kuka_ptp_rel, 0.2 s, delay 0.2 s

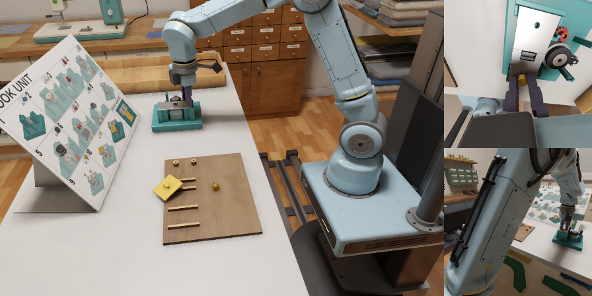R joints 32 23 20 93 -30 78 -54, 535 -150 88, 0 0 -100, 37 -93 0, 15. Torso joints 327. Camera 533 727 542, -8 -81 -59, -99 12 -3

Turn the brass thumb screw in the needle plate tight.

PTP_REL {A1 -3.57, A2 0.02, A3 -4.88, A4 -0.66, A5 2.00, A6 0.23, A7 20.90}
GRIP(8.9)
